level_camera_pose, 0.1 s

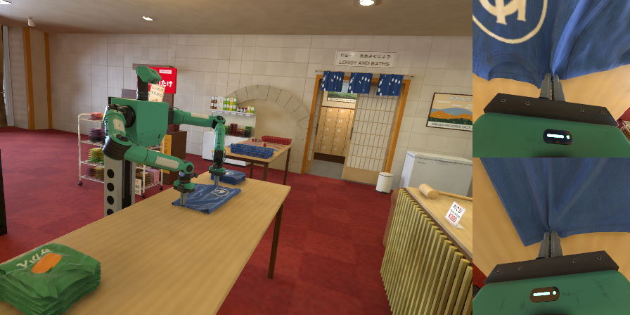R -243 568 1379, 0 100 1, 93 0 -36, 2. L -88 569 1786, 0 100 0, -93 0 36, 3. Base. Camera 593, 2 20 98, 100 -10 0
R439642595500600501593500464002 L478642696500600500407500536003 B500500500

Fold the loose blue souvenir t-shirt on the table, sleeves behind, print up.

R440636594500600500593500464002 L479637696500600500407500536001
